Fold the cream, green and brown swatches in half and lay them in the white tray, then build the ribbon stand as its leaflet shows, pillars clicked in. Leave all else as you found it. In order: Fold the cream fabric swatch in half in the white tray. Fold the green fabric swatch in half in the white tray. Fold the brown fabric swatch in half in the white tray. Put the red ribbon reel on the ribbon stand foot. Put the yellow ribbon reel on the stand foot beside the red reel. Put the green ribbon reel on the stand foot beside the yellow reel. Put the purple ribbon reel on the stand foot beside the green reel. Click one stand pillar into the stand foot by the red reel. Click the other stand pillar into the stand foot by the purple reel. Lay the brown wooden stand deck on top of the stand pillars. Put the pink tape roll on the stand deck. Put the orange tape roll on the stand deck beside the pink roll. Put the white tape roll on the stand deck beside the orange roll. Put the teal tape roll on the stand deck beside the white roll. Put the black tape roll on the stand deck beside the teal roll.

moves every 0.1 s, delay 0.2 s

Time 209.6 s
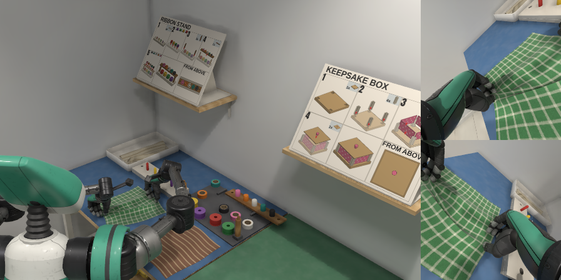C527 R442780659498600499431499572004t516539621i521556623m504561623r487560622l472562609e478728562 L396781631501600504556502417000t516455622i523442625m503445625r487449622l472447609e331730575

Rt501509497i500492498m500498500r500497500
Rt501504499i500494499m500499501r500497500l500497500
Rt502513495i500489497m500496500r500497500l500497500
Rt502518492i499486495m500494498r500497500l500497500
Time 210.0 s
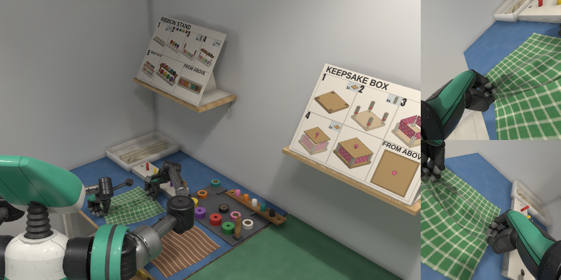C527 R441780659497600499431498572000t516544620i521556623m504557623r487557622l473559609e478728562 L396781631501600504556502417000t516455622i523442625m503445625r487449622l472447609e331730575

R501504500500500500500t502519491m500494498r500497500l500497500
Rt502520490i499485494m501494498r500497499
Ri500484494m501494498l500498500
Rr500498500l500498500
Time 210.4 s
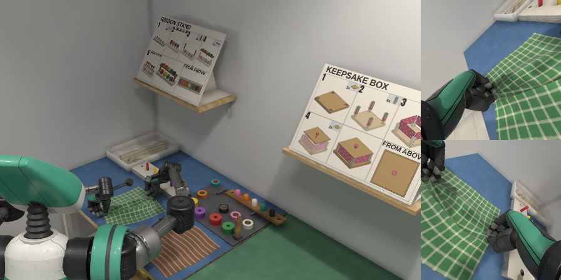C527 R441780659497600500431498572000t515546620i519555624m504555623r487554622l473556609e478728562 L396781631501600504556502417000t516455622i523442625m503445625r487449622l472447609e331730575

Rt504520490m500493498
Ri501484493r500498500l500498500
Rt503521489m500493497
Rt503522489i499483493m501493497r500498500l500498500
Rm501492497
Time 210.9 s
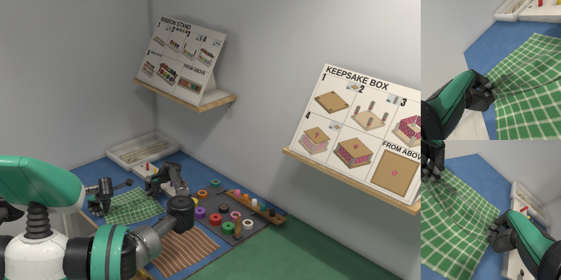C527 R441780659497600500431498572000t517547620i522553624m504554624r487551622l472553609e478728562 L396781631501600504556502417000t516455622i523442625m503445625r487449622l472447609e331730575

hold
Rt504517491i499484493r500499500l500499500
Rt505518490
R501503501t501492505i501498501m500498502r500497500l500497500
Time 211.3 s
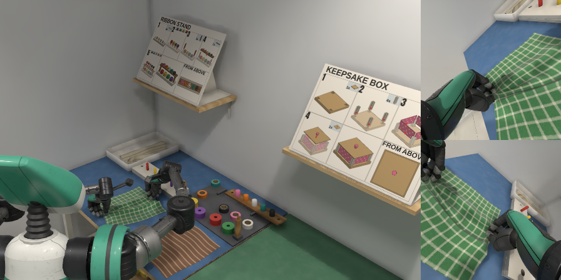C527 R441780659497600500431498572000t514549619i520553624m504552624r487550622l472552609e478728562 L396781631501600504556502417000t516455622i523442625m503445625r487449622l472447609e331730575

R500501500t501493505i500497500l500498500 L500499501
R500499500i500496500m500497501 L501496501
R500496500t501498502i500493498m500496500 L501493501
R500494499t501500502 L501491500r500501500
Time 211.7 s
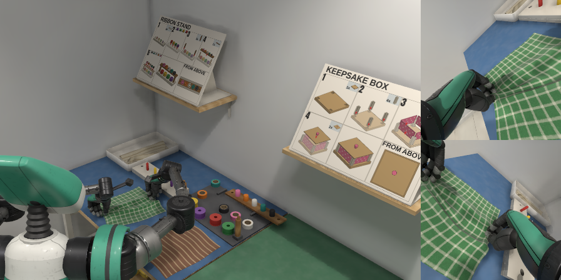C527 R441780659497600500431498572000t514546623i521553626m504550626r487547622l472549609e478727562 L396781632501600503556502417000t516455622i523443625m503445625r487449622l472447609e331730575

R500494499i499494498 L500493499
Rt501502501
Rt502509496i498490497m501494497
Rt503523490i497481493m501491495
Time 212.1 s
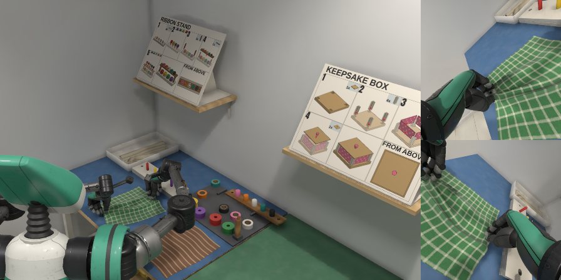C527 R441778659497600499431498572000t514546625i522553626m504549627r487547622l472549609e479727562 L396778632501600503556502417000t515455622i523443625m503445625r487450622l472447609e331729575

Rt501496500i499497499m500501499r500504500l500504500
Rt500495500
R500499500t500494500i499499499m500502499r500504500
R500498500t500488501i500505501m499508501r500509501l498508501
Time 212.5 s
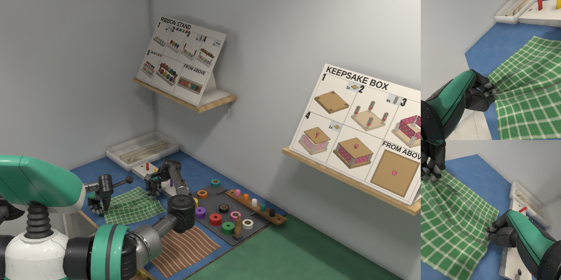C527 R441778659497600499431498572000t514547624i522553627m504550627r487548622l472551609e479727562 L396778632501600503556502417000t515455622i523443625m503445625r487450622l472447609e331729575

R499496500499500499500t500476502i501517502m499524503r500517501l499520502
R498495500498500498500t500472501i500523500m500532501r500526501l499525501
R498495500t500476499i499521499m501522498r501519499l502523499
R499496501t500486499i499515498r501510499l502513498
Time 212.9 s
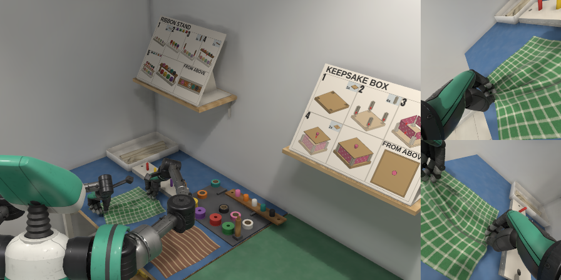C527 R441777659498600498431500572019t514530625i522563628m503565628r487562623l470566611e478726563 L396778632501600503556502417000t515455622i523443625m503445625r487450622l472447609e331729575

R500498500m500502498r500507499
Rt501499500i499503499
L500499500
Rr500502500
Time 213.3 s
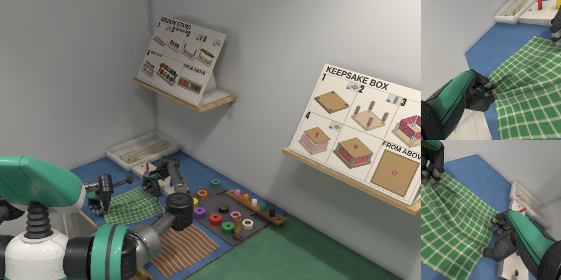C527 R441776660499600498431501572055t514512624i521582626m504581625r488579622l472583610e477725563 L396778632501600503556502417000t515455622i523443625m503445625r487450622l472447609e331729575

hold
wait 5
R500504498t500505500i500495500m500495500r500495500l500496500
R501507497
Rt500501500i500499500m500499500
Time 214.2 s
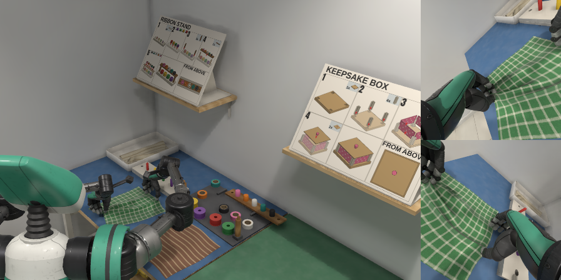C527 R441776659499600498431501572052t515513624i521581626m504581625r487581622l472582609e477726563 L396778632501600503556502417000t515455622i523443625m503445625r487450622l472447609e331729575

R501501499t500507500i500497500m500499500r500495500l500495500
Rt500501500i500499500r500499500l500499500
Rt500504500i500496500m500498500r500496500l500495500
R500500500t500498500i501500500r500502500l500502500
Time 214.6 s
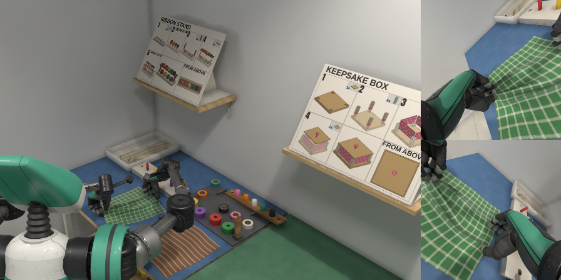C527 R441778659499600498431501572043t515519624i521577626m504577625r487575622l472577609e478726562 L396778632501600503556502417000t515455622i523443625m503445625r487450622l472447609e331729575

hold
Ri500501500
hold
R500500500
R500501500
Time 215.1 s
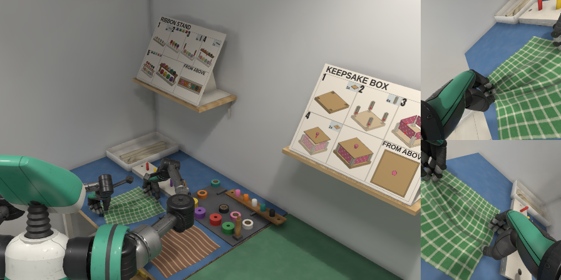C527 R441778659499600498431501572044t515517624i521576626m504576625r487577622l472579610e478726562 L396778632501600503556502417000t515455622i523443625m503445625r487450622l472447609e331729575

R499503501
R499505501
R499505501
R499505500
R498504500
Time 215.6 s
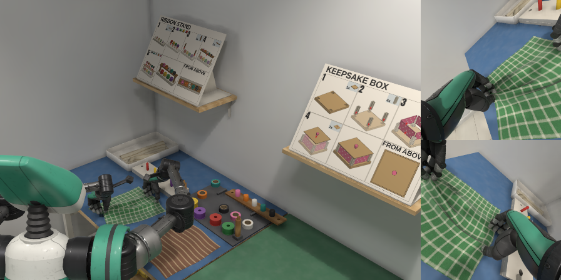C527 R441780659499600498431501572044t515517624i521576626m504576625r487577622l472579610e477727563 L396778632501600503556502417000t515455622i523443625m503445625r487450622l472447609e331729575

R498504500t500501500
R499505500m501501500
hold
Rt500502500m501502501 L500500500
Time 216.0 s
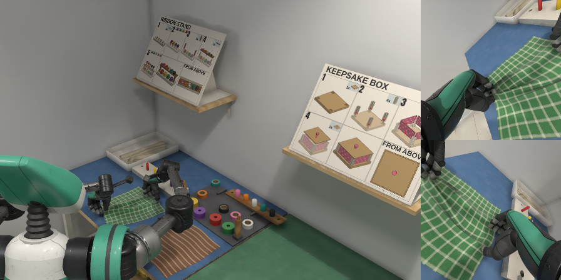C527 R441780659499600498431501573045t515516624i521576626m503575625r487577622l472579610e477727563 L396778631501600503556502417000t515455622i523443625m503445625r487450622l472447609e331729575

Rm500502501
Rt500503500
Rt500506500i500494500m500496501r500495500l500496500
Rt500511500l500491500
R499505500500499501500i500494500m500496500r500495500l500491500
R500505499t500499500i500494500m500495500r500494500l500496500
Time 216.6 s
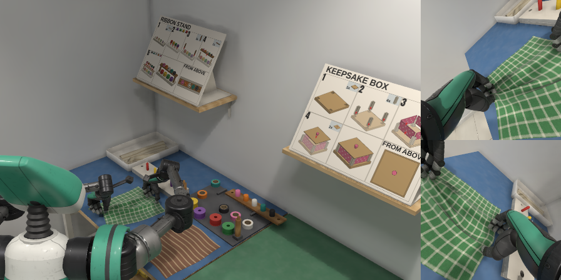C527 R440780660499600498431501572041t515517625i521572626m504574625r487573622l472575610e477727563 L396778631501600503556502417000t515455622i523443625m503445625r487450622l472447609e331729575

R500505499500500501500m500494500l500498500
Rm500495500
Rt502514498i500495499m500498499r500496500l500496500
Rt503528494i500489497m500495498
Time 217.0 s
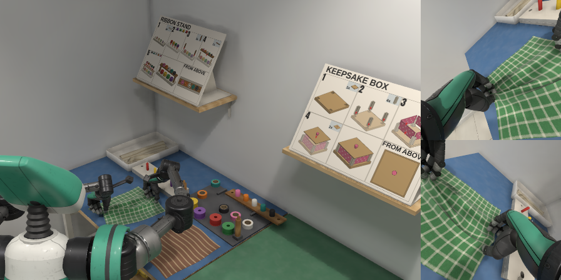C527 R440780660498600499431499572036t514517624i521566626m504569626r488567622l472570610e477728563 L396778631501600503556502417000t515455622i523443625m503445625r487450622l472447609e331729575

R501505499501500501500t504539488i500484494m500492497r500497500l500497500
R499505500501500501500t503533489i500487495m500492498r500497500l500497500
Rt501512496i500493498m500493499r500495500l500495500
Rt500501501i499496500m500497501r500495500l501495500
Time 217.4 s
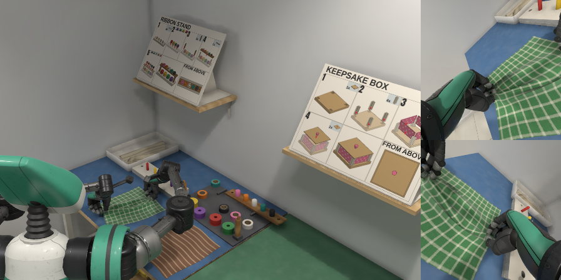C527 R440781660497600500431498572001t516544619i521557623m504564623r488564622l472566610e478728562 L396778632501600503556502417000t515455622i523443625m503445625r487450622l472447609e331729575

Rt500496502i499497500r500495500l501496500
Rt500497502i499496500m500497501r500496500l500496500
R501503499t500502500i500494499m501495500r500497500
R500502499t501505499r500498500l500497500
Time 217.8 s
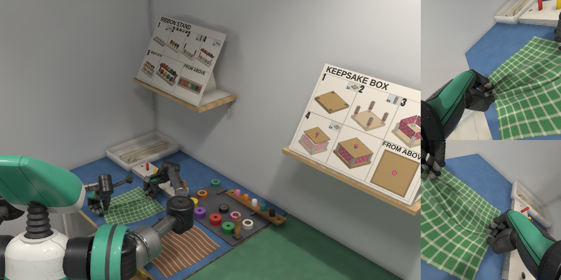C527 R440780660497600500431498572003t516541621i521556624m504563624r487558622l473560610e478728562 L396778631501600503556502417000t515455622i523443625m503445625r487450622l472447609e331729575

Rt501507498i500494498m501495499r500498500l500497500
Ri500493498m500495499r500497500
R501502499t500507498
Rm500496499l500498500
Rt500508497i499492497m500497499r500498500
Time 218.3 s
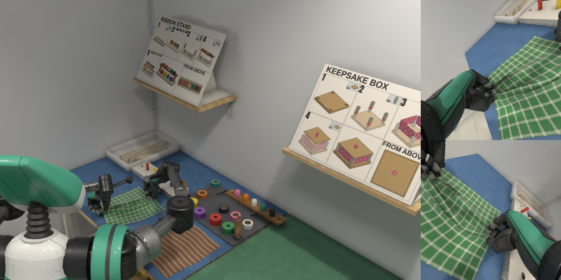C527 R440780660497600500431498572000t516542622i521555625m504559624r487554622l472556610e478728562 L396778632501600503556502417000t515455622i523443625m503445625r487450622l472447609e331729575

Rl500498500
Rt500508497i499491497m500498500
hold
Rr500499500
Rt501509497i499491497l501499500
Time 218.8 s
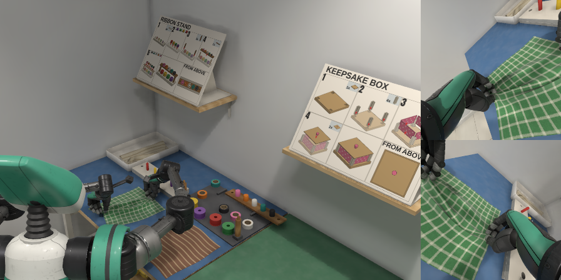C527 R440780660497600499431498572000t516542622i521554625m504555624r487551622l472553610e477728563 L396778631501600503556502417000t515455622i523443625m503445625r487450622l472447609e331729575

Rm500498500
Ri499490497
Rt501510497r500499500l500499500
Rm500498499
R501502499t501511496i499490496r500498500l500499500
R501500499t501511496i499489496m500497499l500498500
R500498500
R500495500
R500493500t501512496
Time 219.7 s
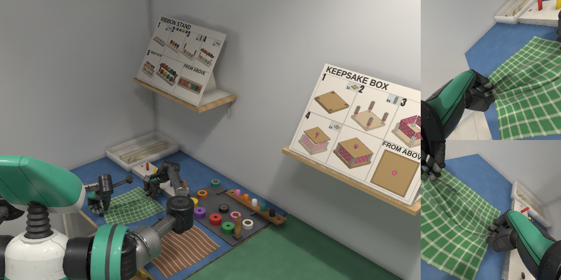C527 R440780660497600499431498572000t516542623i520554626m504554624r487549622l472551610e478728563 L396778632501600503556502417000t515455622i523443625m503445625r487450622l472447609e331729575

R500492499r500499500
R500493499i500488496
R500495499t501512495m500497499
R500497500l500499500
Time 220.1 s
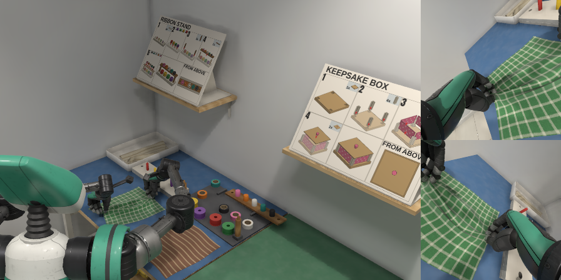C527 R440777660497600499431499572000t516542623i521554626m504553624r487549622l473550610e478727562 L396778632501600503556502417000t515455622i523443625m503445625r487450622l472447609e331729575

Rt501513495r500499500
hold
hold
R499496500500500501500i498488495 L500496500
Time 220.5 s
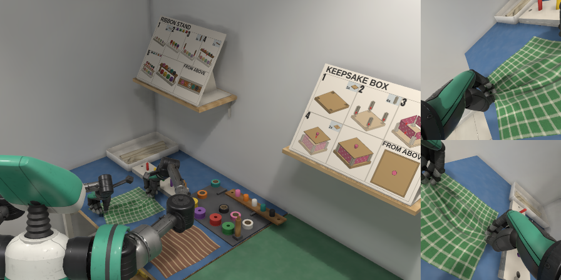C527 R440776660497600499431499572000t516542623i522553626m504552624r487547622l472549610e478726562 L396778632501600503556502417000t515455622i523443625m503445625r487450622l472447609e331729575

R499492500m500497499 L501492499500500499500
R499487500501500503500 L502486499
R499484500502500504500 L502483499500500498500
R500483500502500504500 L502481499501500498500
R499482500503500504500 L501481499501500498500
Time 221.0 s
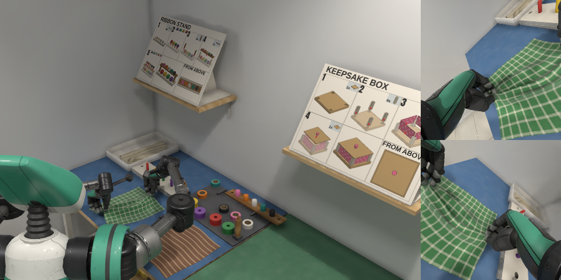C527 R439773660494600500431496572000t516542623i522553626m504552624r487547622l472549610e479726562 L396775631502600503556502417000t515455622i523443625m503445625r487450622l472447609e331727575

R499481500505501504500e511494493 L502481499502500498500
R500481499507501505500e514495491 L502481498503500498500
R501482499508501505500 L502481498503499499500
R500482499508501505500 L501480498503499499500
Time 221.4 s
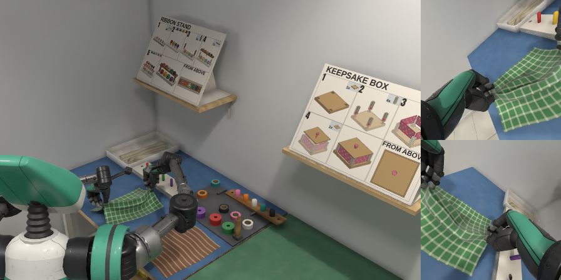C527 R439766660489599506432488572000t516542623i522553626m503552624r487547622l472549610e482724560 L397767631505600505556502417000t515455622i523443625m503445625r487450622l472447609e330724576

R500482499508502504500 L501481498503499499500
R500482500508502505500 L501482498504500498500e497490500
R500481500509502505500 L501481498503500498500
R500482499508501505500 L501481498503500499500l500501500
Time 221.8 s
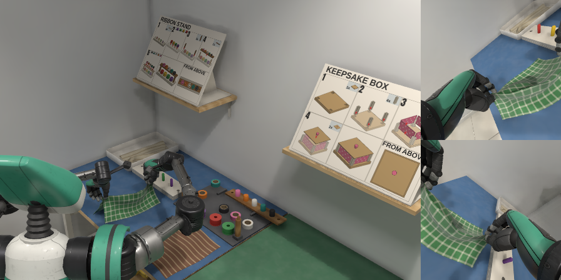C527 R439759660483597517434476572000t516542623i522553626m503552624r487547622l472549610e488724555 L398759631507599510557504418000t515455622i523443625m503445625r487450622l472447609e329721576

R500483499508501504500 L501481498503499499500
R500482500508501504500 L502481498504499499500
R499482500508501503500 L502481498504499498500
R499482499509502503500 L502481498504500498500e498486499
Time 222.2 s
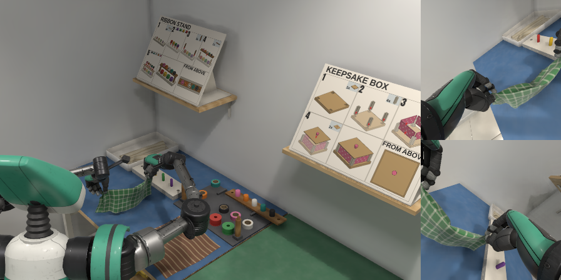C527 R438751661477593529438464569000t516542623i521553626m504552624r487547622l472549610e491724552 L399752630509599515558507419000t515455622i523443625m503445625r487450622l472448609e329718576

R500483499509502503500 L501481498504500499500e497480498
R500483499508502503500 L501481498504500499500e498482498
R500483500508501502500 L501481498504499499500
R500483500508501502500 L501481498504499498500
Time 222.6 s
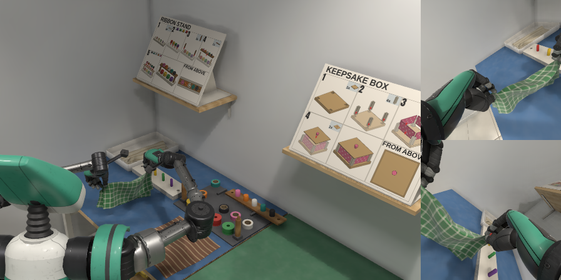C527 R438744661474588540441453565000t516542623i521553626m504552624r487547622l472549610e494724548 L399744630511597520558511419000t515455622i523443625m503445625r487450622l472448609e328712575

R500483500508501502500 L501481498504500498500e499486498
R499483499509502503500 L501481498504500499500e497480496
R499482499509502503500 L501481498504499499500e498483496
R499483499508501503500 L501482497503499499500
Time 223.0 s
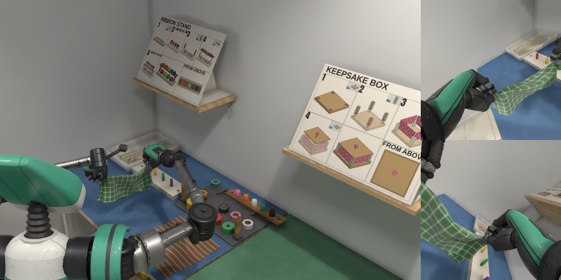C527 R438737662473582550443444561000t516542623i521553626m504552624r487547622l472549610e496724546 L400737630513596526559514420000t515455622i523443625m503445625r487450622l472448609e327706574

R500486500507501502500m501498499 L501485498503500499500
R500491500505501501500 L501489499502500499500
R500495500
L500497500501500500500
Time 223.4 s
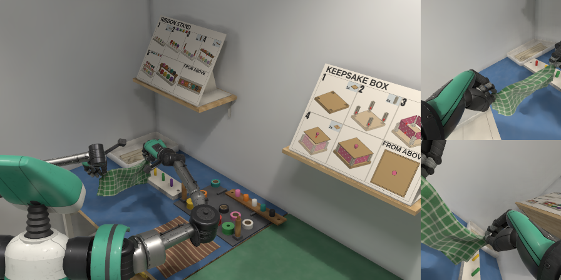C527 R438731662471575559447436555000t516542623i521553626m504552624r487547622l472549610e498725544 L400730629514594530559517421000t515455622i523443626m503445625r487450622l472448609e327703573

hold
hold
hold
hold
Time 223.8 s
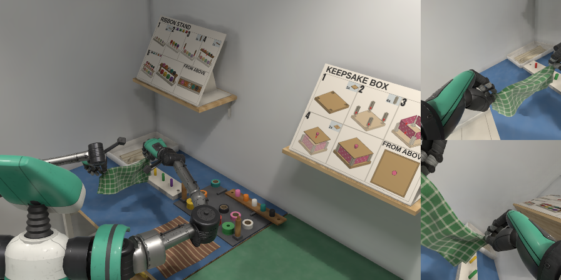C527 R438730662471575560447435555000t516542623i521553626m504552624r487547622l472549610e498724544 L400729629514594531560517422000t515455622i523443626m503445625r487450622l472448609e327703573

hold
R505498502501500500500 L505499501
R510497504e500499500 L511497504
R517497507501501500500 L518496507501500500500
R523495510501502499500 L522495509
R525495511502502499500 L524495510502501499500
R525495511 L525495510e524491494
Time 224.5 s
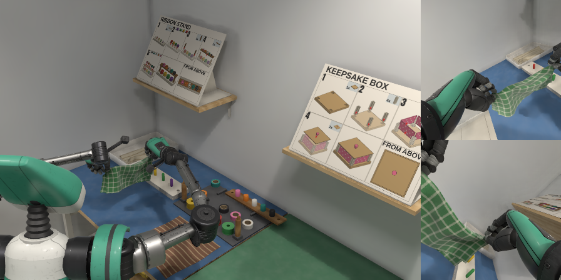C527 R443729664472574561447435554000t516542623i521553626m504552624r487547622l472549610e497725545 L405728631514594532560518422000t515455622i523443626m503445625r487450622l472448609e334702573

R525495510502501499500 L524495511e527488492
R524494510502501499500 L524494510502501500500e529491492
R520496508 L520496508e524498494
R515497506501501500500 L514497506e518498495
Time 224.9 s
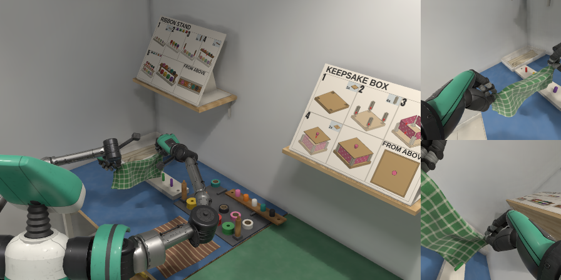C527 R453727669473573563447434553000t516542623i521553626m504552624r487547622l472549610e496726546 L415726636515593533559518421000t515455622i523443626m503445625r487450622l472448609e345699570

R508498503 L507498503e510499497
L502498500501500499500e502501500
L500500499e499502501
hold
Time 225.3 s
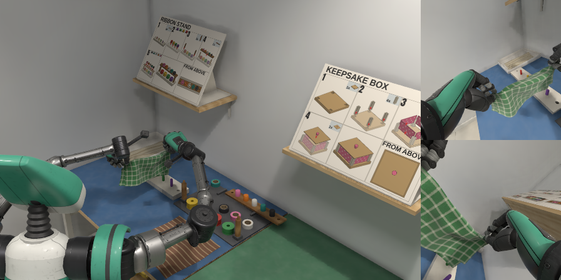C527 R458726671474572564447433553000t516542623i521553626m504552624r487547622l472549610e495727547 L421725638515593534559519421000t515455622i523442626m503445625r487450622l472448609e350699569

L500499500
hold
hold
hold
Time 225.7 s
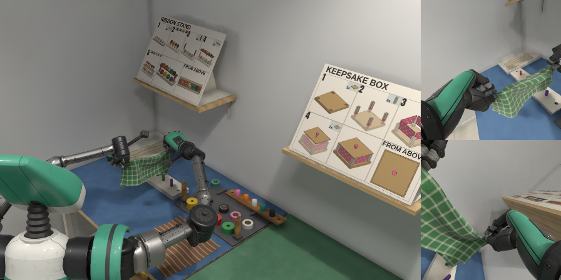C527 R458726671474572564447433553000t516542623i521553626m504552624r487547622l472549610e495727547 L421725638515593534559519421000t515455622i523442626m503445625r487450622l472448609e350699569

B503500500
B506501500
R500500501 B510502500
B512502500
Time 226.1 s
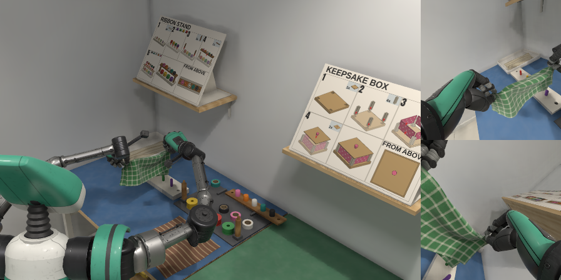C527 R458726671474572565447433553000t516542623i521553626m504552624r487547622l472549610e495726548 L421725638516593535559519421000t515455622i523442626m503445625r487450622l472448609e350699570

B515502500
B518503500
B522503500
B524503501
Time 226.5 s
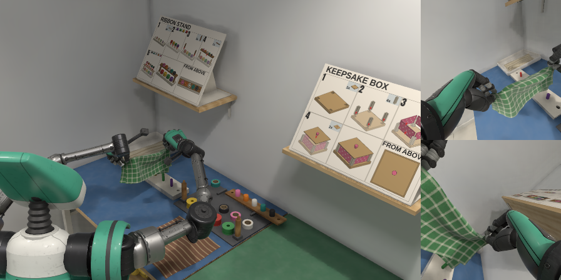C527 R457726677474572564447433553000t516542623i521553626m504552624r487547622l472549610e494727554 L420725644515593534559519421000t515455622i523442626m503445625r487450622l472448609e349699576

B527504501
B529505500
B531505500
B533505501
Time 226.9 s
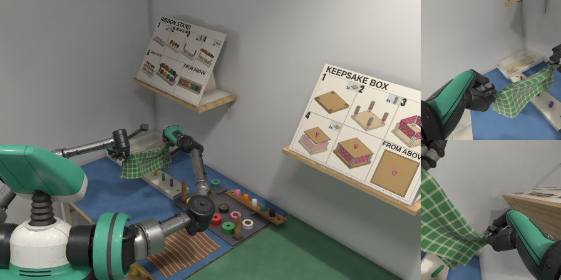C527 R456726687474572564447433553000t516542623i521553626m504552624r487547622l472549610e493727565 L418725654515593534559519422000t515455622i523442626m503445625r487450622l472448609e347699586

B535505501
B536505500
B537506500
B539506500
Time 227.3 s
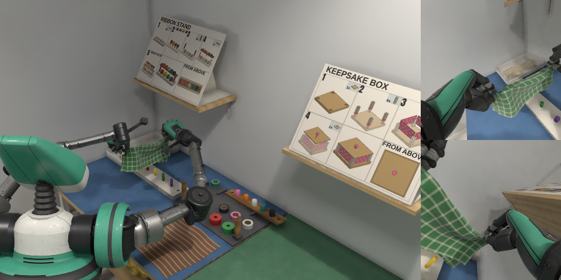C527 R453726701474572564447433553000t516542623i521553626m504552624r487547622l472549610e491727579 L416725668515593534559519422000t515455622i523442626m503445625r487450622l472448609e345699600

B539506500
B539506501
B539506501
B540506500
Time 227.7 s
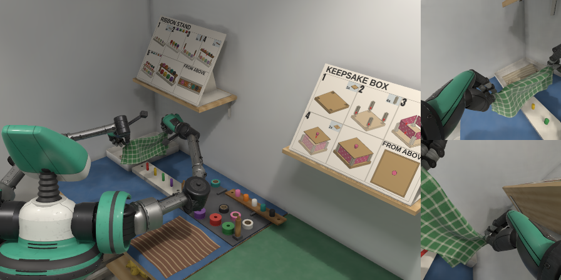C527 R451726717474572564447433553000t516542623i521553626m504552624r487547622l472549610e488727595 L414725683515593534559519422000t515455622i523442626m503445625r487450622l472448609e343699616

B539506500
B538506500
B537505501
B536505501
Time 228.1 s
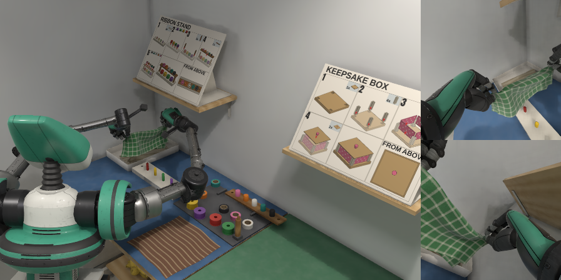C527 R449726733474572564447433553000t516542623i521553626m504552624r487547622l472549610e486727611 L412725699515593534559519422000t515455622i523442626m503445625r487450622l472448609e341699632

B535505501
B533505500
B531505500
B528505500
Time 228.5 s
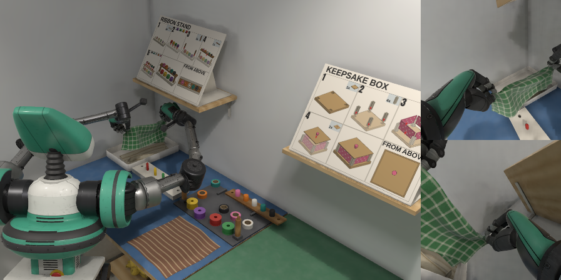C527 R446726747473572564447433553000t516542623i521553626m504552624r487547622l472549610e484727626 L409725714515593534559519422000t515455622i523442626m503445625r487450622l472448609e339699646

B526504500
B524503500
B521503500
B518503500
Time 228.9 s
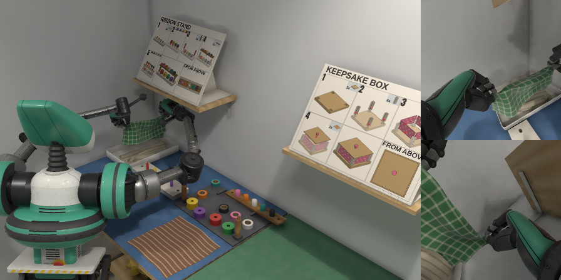C527 R445726759474572564447434553000t516542623i521553626m504552624r487547622l472549610e483727636 L408725725515593534559519422000t515455622i523442626m503445625r487450622l472448609e337699657

B515502501
B512502501
B508501500
B505501500
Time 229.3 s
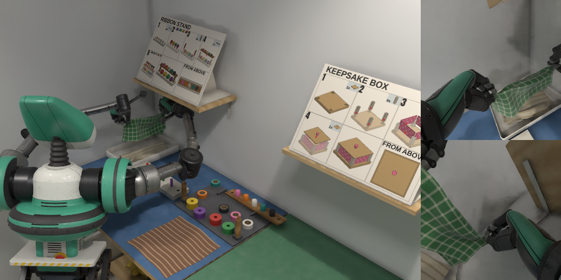C527 R443726766473572564447434552000t516542623i521553626m504552624r487547622l472549610e482727643 L406725732515593534559519422000t515455622i523442626m503445625r487450622l472448609e336699663

hold
hold
hold
hold
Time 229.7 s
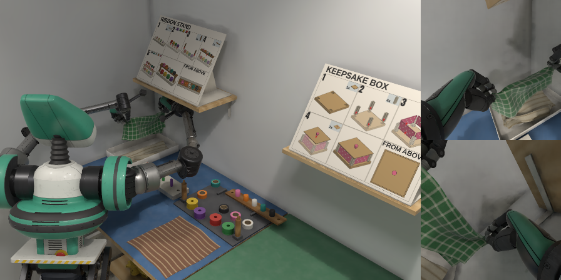C527 R443726768473572564447433553000t516542623i521553626m504552624r487547622l472549610e481727644 L406725734515593534559519422000t515455622i523442626m503445625r487450622l472448609e336699664

hold
hold
hold
hold
hold
